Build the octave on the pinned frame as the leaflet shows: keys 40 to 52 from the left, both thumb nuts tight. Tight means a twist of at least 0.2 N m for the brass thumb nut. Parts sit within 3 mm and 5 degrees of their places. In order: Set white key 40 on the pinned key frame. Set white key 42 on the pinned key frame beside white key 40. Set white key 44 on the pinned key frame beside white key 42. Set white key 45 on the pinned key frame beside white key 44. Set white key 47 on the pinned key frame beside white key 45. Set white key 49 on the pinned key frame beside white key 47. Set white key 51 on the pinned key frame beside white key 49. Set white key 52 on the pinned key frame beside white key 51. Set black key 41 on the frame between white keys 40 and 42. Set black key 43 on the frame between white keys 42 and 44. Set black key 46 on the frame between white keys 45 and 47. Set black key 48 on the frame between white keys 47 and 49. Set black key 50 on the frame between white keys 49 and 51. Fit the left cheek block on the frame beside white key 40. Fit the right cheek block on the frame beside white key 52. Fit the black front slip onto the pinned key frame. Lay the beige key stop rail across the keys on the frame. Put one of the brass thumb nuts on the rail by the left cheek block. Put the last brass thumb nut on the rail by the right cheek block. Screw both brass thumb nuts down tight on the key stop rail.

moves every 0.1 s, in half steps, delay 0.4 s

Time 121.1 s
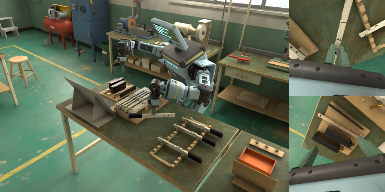C530 R456706717500600500510500401110e479667789 L520722573499600499500499400012e596675562

L461500603500606500500e424500535
L461502603500606500500e425500539
L461500603500606500500e424498545
L464500602500606500500e425500551
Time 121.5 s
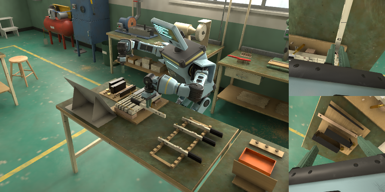C530 R456706717500600500510500401110e479668789 L512722595500600500428500431012e583675566

L465502596500600500500e431502552
L472512577500578500500e446506544
L482526552500554500500e465514531
L490528527500528500500e483514516
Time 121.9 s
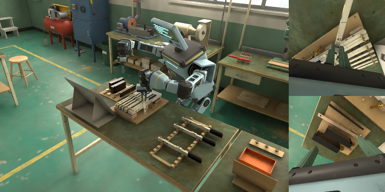C530 R456706717500600500510500401110e479668789 L503722617500600500400500503012e566675574

L499526508500510500500
L500514500
hold
hold
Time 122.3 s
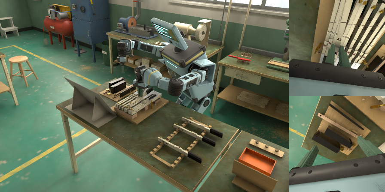C530 R456706718500600500510500401110e479667790 L497725634501600500419501559012e555676584

hold
L500504498500502500500
L500510498500504500500
L500514500
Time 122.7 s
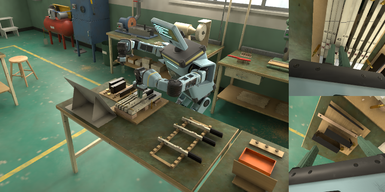C530 R456706717500600500510500401110e479668790 L497729635501600500422501563012e554678585

L500516500
L500520500
L500524500
L500528500
L500526500
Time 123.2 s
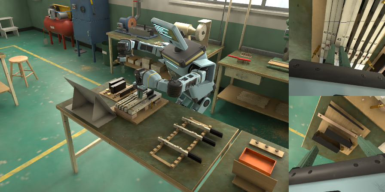C530 R456706717500600500510500401110e479668790 L497731635501600500423501564012e554679584

L500520500
L500516500
hold
hold
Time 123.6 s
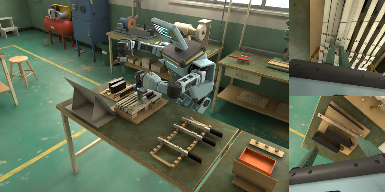C530 R456706718500600500510500401110e479668790 L497735635501600500423501564012e554682584

hold
L498500500500500500510
L498500500500500500504
L500500500
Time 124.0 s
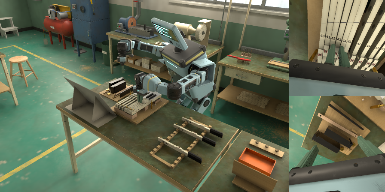C530 R456706718500600500510500401110e479668790 L497739635501600500423501564012e554684585

hold
hold
hold
hold
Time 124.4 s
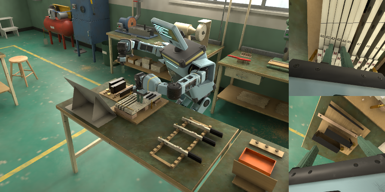C530 R456706718500600500510500401110e479668790 L497739635501600500423501564022e554684585

hold
L500488500
L500466500
L511448492500496500500
L532440479500486500500e526464474
L557450456500474500500e552468455
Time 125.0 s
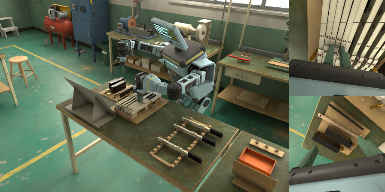C530 R456706718500600500510500401110e479668790 L497739635501600500423501564016e554684585

L583474436500460500500e583486436
L601494425500452500500e604500431
L608502420500450500500e620502434
L610500418500448498510e630500444
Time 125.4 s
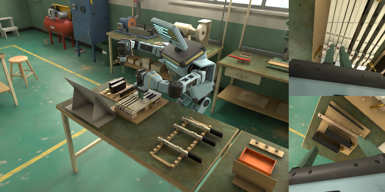C530 R456706718500600500510500401110e479668790 L498731634501600500422501562016e557679582

L610502418500448498500e634502456
L610500418500448498500e643502468
L612502418500448498500e653502480
L610500418500448500500e652498498
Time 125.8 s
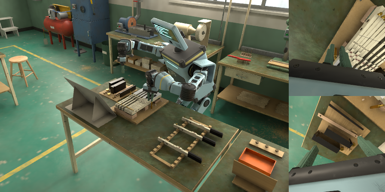C530 R456706717500600500511500401110e479668789 L520726618500600500405500532016e578677568

L610504418500448498500e652498512
L610514418500450498500
L610530418500450500500
L605546421500450500500
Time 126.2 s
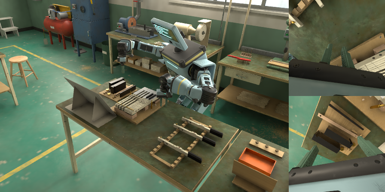C530 R456706717500600500510500401110e479668790 L544726601500600500400500493026e609677561

L598558428500454498500
L576554443498466498500
L546538465498480500500
L521522483500490500500
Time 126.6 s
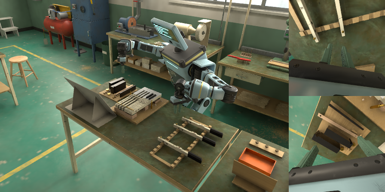C530 R456706718500600500510500401110e479668790 L567730584500600501410500456026e642677567

hold
hold
hold
hold
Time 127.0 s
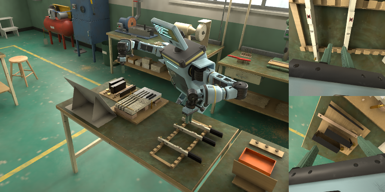C530 R456706718500600500510500401110e479668790 L583739572500600501424501435026e659676576

B500500501
B496497511
B491492528
B487487543
B486486546
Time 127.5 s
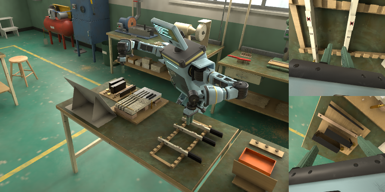C530 R456706718500600500510500401110e479668790 L584741571500600501426501433026e660675576

B488489537
B494495518
hold
hold
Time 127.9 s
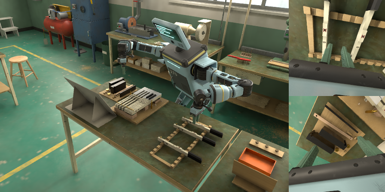C530 R458706710500600500520500402110e475668785 L599741576500600501432501427026e671675585

hold
hold
hold
hold
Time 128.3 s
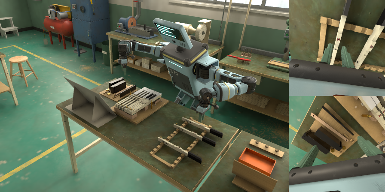C530 R459706706500600500524500403110e472668780 L606741579500600501435501424026e681675595

hold
L500508500
L500518500
L500528500
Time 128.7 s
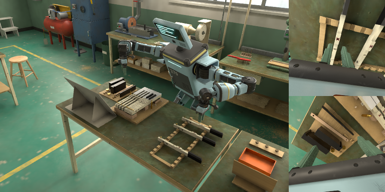C530 R459706706500600500524500403110e472668780 L606741579500600501435501424026e680675594

L500534500
L500532500
L500522500
L500512500
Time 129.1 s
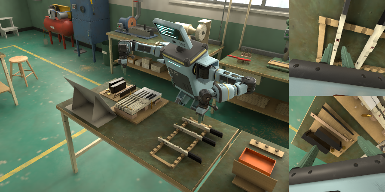C530 R459706706500600500524500403110e472668780 L606744579500600501435501424026e680675594

L500504500498500500474
hold
L500498500500500500500
hold
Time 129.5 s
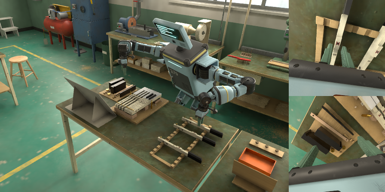C530 R459706706500600500524500403110e472668780 L606749579500600501435501424026e679675593

L500496500
L498486502
L493468505500496500500
L473440516500488500500
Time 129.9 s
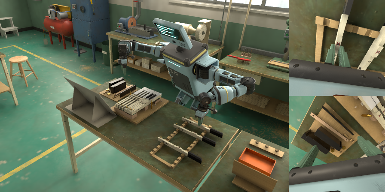C530 R459706706500600500524500403110e472668780 L606750579500600501435501424012e679675593

L447414528500480500500
L416400545500470500500
L396398557502462500500
L387414561502458500500
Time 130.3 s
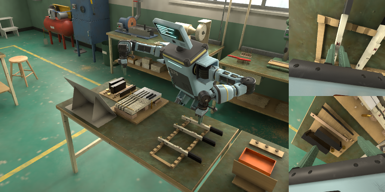C530 R459706706500600500524500403110e472668780 L605745580500600501437501422012e679675593

L385434561502458500500e360494437
L385462563500456500500e352488452
L385484563500456500500e355490467
L385498565502456502500e357494484
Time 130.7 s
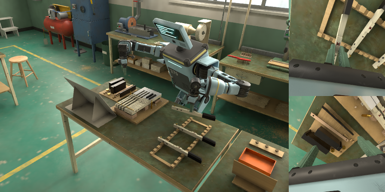C530 R459706706500600500524500403110e472668780 L586724589500600501457501409012e666677583

L385500563502456502500
L385500563500456502500
L387502563500456500500
L385500563500456500500
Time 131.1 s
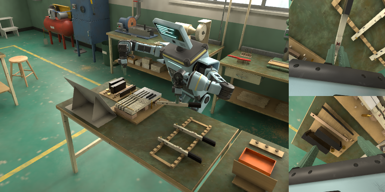C530 R459706706500600500524500403110e472668780 L562717602501600500488501401012e634675572

L385500561500456502500e380486542
L387500561500458502500
L387500561500456502500
L385502561500456502500
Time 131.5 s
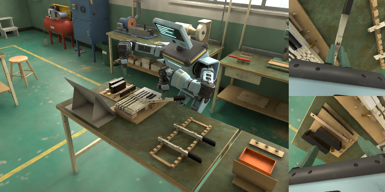C530 R459706706500600500524500403110e472668780 L537717615501600500521500402012e604674574

L385508561500458502500
L396520557500460502500
L410532547500464502500e432508572
L438540531502476502500e453512551
